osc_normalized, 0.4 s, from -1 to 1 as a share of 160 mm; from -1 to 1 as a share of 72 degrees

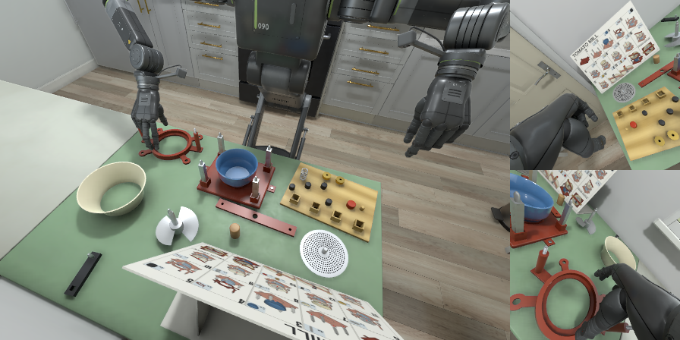R 421 -277 58, 0 0 -100, 96 27 0, 96, tips 16 -12 123, 24 105 124, 6 106 126, -10 39 69, -21 39 62. L 415 401 234, 0 0 -100, -100 1 0, 17, tips 15 -24 124, 15 -70 126, 7 -43 74, -10 -40 66, -22 -39 60. Base. Camera 866 191 562, -62 -19 -76, -32 95 3

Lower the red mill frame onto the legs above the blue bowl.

[0.000, 0.000, 0.000, 0.000, 0.000, 0.000, -1.00, 0.000, 0.000, 0.000, 0.000, 0.000, 0.000, 0.000, 0.000, 0.000, 0.001, 0.010, -0.014, -0.003, 0.004, -0.010, 0.000, 0.000, 0.000, 0.000, 0.000, 0.000, -0.17, -0.002, 0.168, 0.000, 0.026, -0.176, 0.002, -0.013, -0.160, 0.266, 0.000, 0.000, 0.000, 0.000, 0.000, 0.000, 0.000, 0.000, 0.000]
